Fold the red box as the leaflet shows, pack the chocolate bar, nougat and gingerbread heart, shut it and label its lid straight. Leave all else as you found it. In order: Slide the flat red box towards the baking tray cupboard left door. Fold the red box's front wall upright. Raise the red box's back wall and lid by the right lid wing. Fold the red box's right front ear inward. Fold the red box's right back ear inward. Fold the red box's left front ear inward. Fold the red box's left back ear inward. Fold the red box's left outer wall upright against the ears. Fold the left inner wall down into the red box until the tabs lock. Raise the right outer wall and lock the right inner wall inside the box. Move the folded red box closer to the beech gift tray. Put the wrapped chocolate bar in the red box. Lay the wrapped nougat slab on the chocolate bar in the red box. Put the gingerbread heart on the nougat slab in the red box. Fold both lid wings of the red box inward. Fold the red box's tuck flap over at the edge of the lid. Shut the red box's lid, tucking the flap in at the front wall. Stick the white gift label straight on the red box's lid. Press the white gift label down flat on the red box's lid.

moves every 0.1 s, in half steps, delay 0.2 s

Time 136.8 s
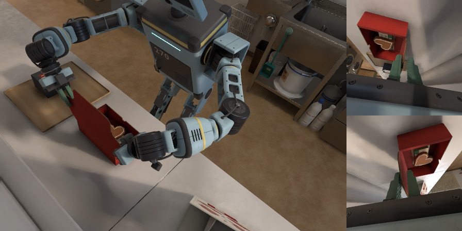C549 R427686411546579459567499574003e411667507 L480686364454579541433500426003e569651382

R506500506498524502500e484502533 L504500506496476502500
R515500511494546504500 L509500514494454506500
R521500515492558504500 L513500519494442508500e596488503
R521502515492560502500 L513500521494438508500
R521502511490558502500 L509500520497440510500
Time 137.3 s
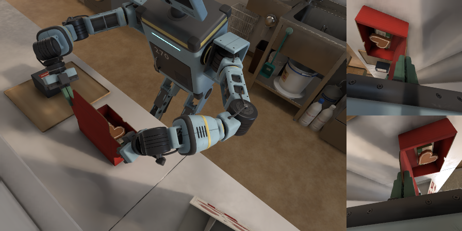C549 R428686413533578447583503556002e406668517 L481686365444578527452496412002e583649382

R518502509490558501500 L507502520497444510500
R518504507490556501500 L507502520499446510500
R518504505490554501500 L505504522499448510500
R518504505488552501500 L503506520499448510500e512512501
R520504503486552501500 L501506520499446512500e498538496
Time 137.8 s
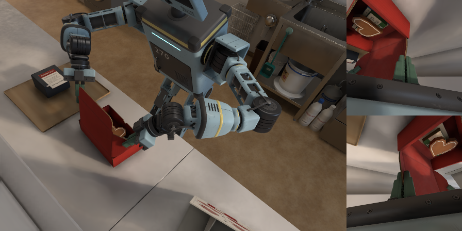C549 R434687416498573431599508507002e405670521 L483687371432573491504491400002e597647384

R522506501484554499500 L501508518501446514500e484548493
R522508499480556499500 L499510518499444518500
R524508499476556499500 L499508518499442520500
R524512501472554501500 L499510520497444524500
R522516505468548506500e542532454 L501516520491452528500
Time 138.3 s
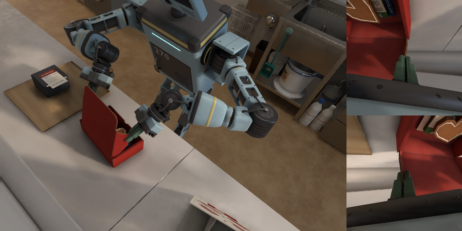C549 R439688417462562432590506456002e412676508 L484688377436562455553493415002e591656382

R520522509463532514500e531534476 L507522520482466533500
R519528513461516520500e518536497 L511526517474482533500
R517532517463506524500e508536510 L513530513469492530500
R515532515467500524500e507532512 L513532511471496525500
R511528511475498519500 L510528507477498519500
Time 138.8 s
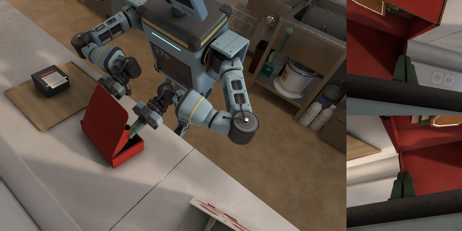C549 R445693419435533432572498431002e419684502 L485693383439533428577503436002e584670383

R506522508483496513500 L506520502483498513500
R504514506 L502510498
hold
hold
hold
